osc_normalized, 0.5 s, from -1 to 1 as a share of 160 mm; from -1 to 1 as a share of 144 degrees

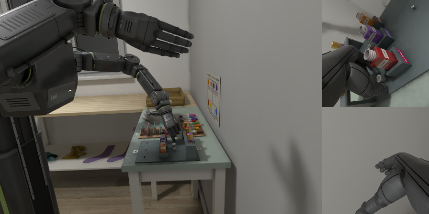R 522 -240 435, 72 66 -20, 60 -74 -29, 81, tips 13 -10 103, 18 89 104, 3 90 105, -11 90 102, -24 88 86. L 518 134 18, 30 5 -95, -15 99 0, 12, tips 13 -22 104, 13 -56 105, 5 -37 62, -8 -34 55, -18 -32 50. Base. Camera 508 -695 398, -4 96 -27, 100 3 -6

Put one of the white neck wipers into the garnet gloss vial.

[0.000, 0.000, 0.000, 0.000, 0.000, 0.000, -1.00, 0.000, 0.000, 0.000, 0.000, 0.000, 0.000, 0.000, 0.000, 0.000, 0.000, 0.000, 0.000, 0.000, 0.000, 0.000, 0.000, 0.000, 0.000, 0.000, 0.000, 0.000, 0.95, 0.000, -0.028, 0.000, 0.001, 0.031, 0.001, 0.000, 0.000, 0.000, 0.000, 0.000, 0.000, 0.000, 0.000, 0.000, 0.000, 0.000, 0.000]
